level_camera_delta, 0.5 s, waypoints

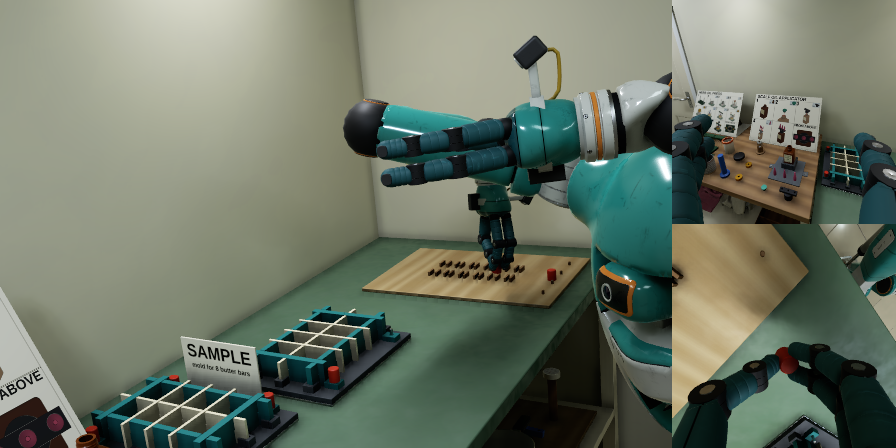R 247 497 1489, -3 99 -17, 28 -15 -95, 5, tips 0 -11 144, 12 12 146, -12 10 146. L 51 134 734, -98 7 21, 21 8 97, 126, tips 0 75 145, 12 -74 147, -12 -74 147. Base. Camera 1394, -3 25 97, 99 11 0

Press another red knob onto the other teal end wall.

R332500405500536501495t500522488i500481491m500483492 L500500500500500500500 B500500500
